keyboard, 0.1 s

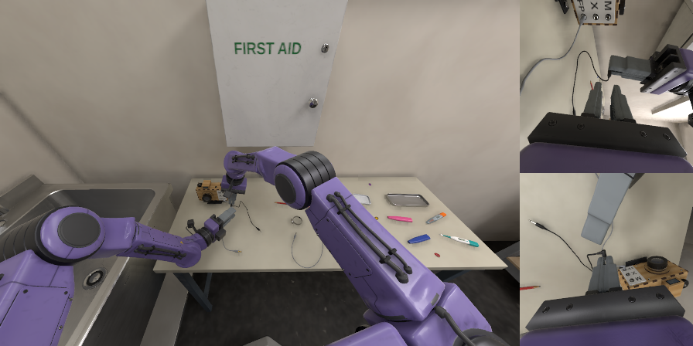R -120 579 489, -19 98 0, -98 -19 -1, 3. L -117 590 430, 57 11 82, 19 -98 0, 20. Base. Head -16 41. Camera 686, 0 65 76, 100 0 0

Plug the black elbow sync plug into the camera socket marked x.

R> x3 L> w2
